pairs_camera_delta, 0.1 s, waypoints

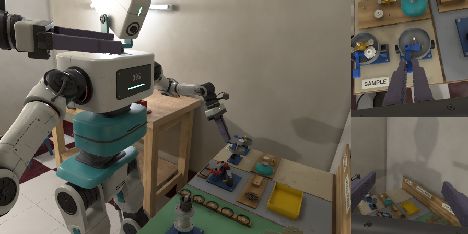R -140 -162 518, 93 0 36, 33 40 -85, 128. L 252 105 1152, 39 92 4, -54 27 -80, 12. Base. Camera 580, 6 -93 -35

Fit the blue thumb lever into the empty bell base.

R: position x=-1 y=+0 z=+0 | L: position x=+0 y=+0 z=+0 rotation rx=-0.3 ry=-0.2 rz=+0.1 grip=-5 | base forward=+0 left=+0 turn_left=+0.0
